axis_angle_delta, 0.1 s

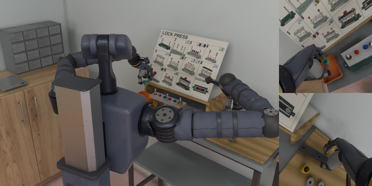R 510 -369 884, 0 0 -100, 96 -30 0, 44, tips 15 17 124, 23 76 125, 6 76 125, -10 40 66, -21 39 59. L 567 97 929, 0 0 -100, -96 29 0, 12, tips 17 -27 106, 18 -63 107, 6 -44 66, -10 -41 59, -21 -40 53. Base. Camera -777 -562 1561, 81 42 -42, 46 -89 -1

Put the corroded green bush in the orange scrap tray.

right position: 0.0 0.0 0.0; gripper: 4.4; thumb: 0.0 0.1 0.0; index: 0.0 0.0 0.0; middle: 0.1 0.0 0.0; ring: 0.0 0.0 0.0; little: 0.0 0.0 0.0
left position: 1.8 3.4 -2.5; rotation: 0.09 -0.97 0.24 0.1; gripper: 0.9; thumb: 0.0 -0.1 -0.1; index: 0.0 0.3 -0.1; middle: 0.0 0.0 0.0; ring: 0.0 0.0 0.0; little: 0.1 0.0 -0.1
base: 0.0 0.0 0.0
